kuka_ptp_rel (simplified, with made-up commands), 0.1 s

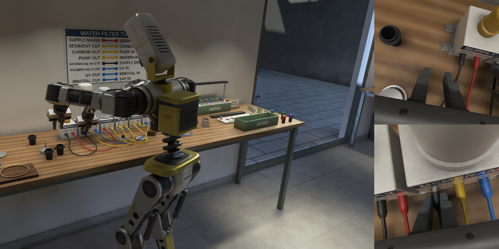R joints 84 -2 -117 49 -109 58 -96, 629 -41 40, 47 -16 -87, -33 -94 -1, 13. L joints 93 25 -112 70 -96 45 -148, 637 127 111, 46 -16 -87, -33 -94 0, 24. Torso joints 422. Base. Camera -862 1154 727, 52 -80 -31, -83 -56 7

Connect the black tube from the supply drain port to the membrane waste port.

R: PTP_REL {A1 -0.21, A2 -0.17, A3 0.13, A4 -0.90, A5 0.24, A6 -0.18, A7 -0.74}
R: GRIP(0.0)
L: PTP_REL {A1 -0.04, A2 -0.04, A3 0.02, A4 -0.12, A5 0.06, A6 0.00, A7 -0.09}
